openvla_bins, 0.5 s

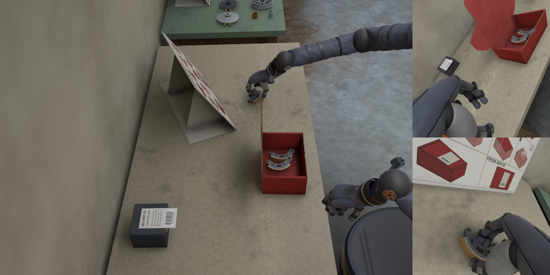R 215 -173 1949, 7 72 69, -90 -26 36, 23, tips 15 28 124, 23 66 125, 6 66 125, -10 40 60, -21 40 54. L 372 205 1269, 7 72 69, 82 35 -45, 33, tips 15 -23 125, 24 -71 125, 6 -71 125, -10 -40 66, -21 -39 59. Base. Camera 1251, -7 -72 -69

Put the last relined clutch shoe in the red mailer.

127 122 122 128 128 128 23 128 128 128 128 128 128 128 128 128 127 129 126 128 129 126 128 128 128 128 128 128 88 128 128 128 128 128 128 128 128 128 128 128 128 128 128 128 128 128 128
